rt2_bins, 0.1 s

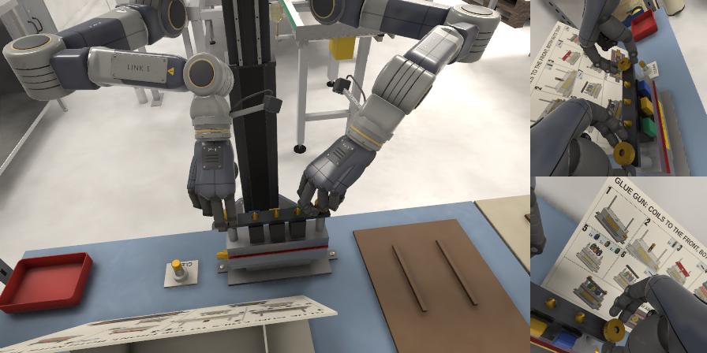R 531 -86 1033, 1 1 -100, 99 -11 0, 30, tips 15 24 124, 24 70 126, 6 69 126, -10 40 66, -21 40 59. L 532 86 1034, 0 0 -100, -38 93 0, 30, tips 15 -24 125, 24 -69 125, 7 -69 125, -10 -40 66, -22 -39 59. Base. Camera 920 -44 1483, -72 5 -69, 11 99 -4

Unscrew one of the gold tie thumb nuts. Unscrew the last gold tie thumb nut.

0 128 129 128 128 129 88 175 128 128 128 128 128 128 128 128 128 128 128 128 128 128 128 128 129 127 128 128 88 175 128 128 128 128 128 128 128 128 128 128 128 128 128 128 128 128 128 128
